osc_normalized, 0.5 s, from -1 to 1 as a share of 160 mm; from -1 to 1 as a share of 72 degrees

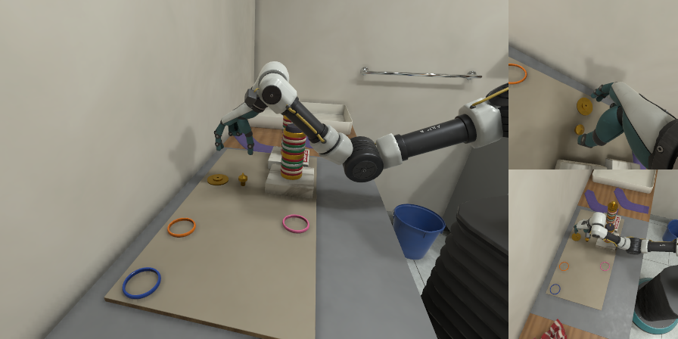R 634 -452 154, -1 0 -100, 82 -57 0, 83, tips 15 -2 124, 24 96 126, 6 96 126, -10 40 66, -21 39 60. Base. Camera 733 240 438, -20 -87 -45, -98 21 2

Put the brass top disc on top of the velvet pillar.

[0.249, -0.376, -0.393, -0.001, -0.003, -0.167, -0.76, 0.000, 0.000, 0.000, 0.000, 0.000, 0.000, 0.000, 0.000, 0.000, 0.000, 0.000, 0.000, 0.000, 0.000, 0.000, 0.000, 0.000, 0.000]
